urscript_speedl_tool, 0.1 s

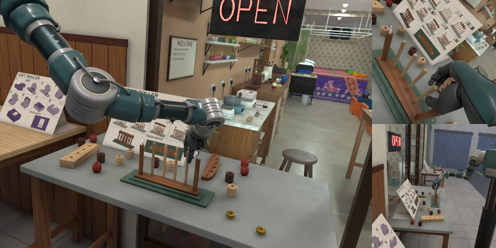R 44 367 870, -7 99 9, -11 -9 99, 21, tips 15 30 124, 24 66 125, 6 66 125, -10 41 62, -22 41 55. Base. Camera 504, 3 28 96, 100 -9 0

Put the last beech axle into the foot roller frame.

speedl(in_tool([0.005, 0.001, -0.026, 0.00, 0.00, 0.00]), a=5)
rq_move(196)
set_thumb([0.000, 0.000, 0.000])
set_index([0.001, -0.019, 0.001])
set_middle([0.000, -0.029, 0.003])
set_ring([0.000, 0.000, 0.000])
set_little([-0.001, -0.001, 0.014])
set_base([0.000, 0.000, 0.00])
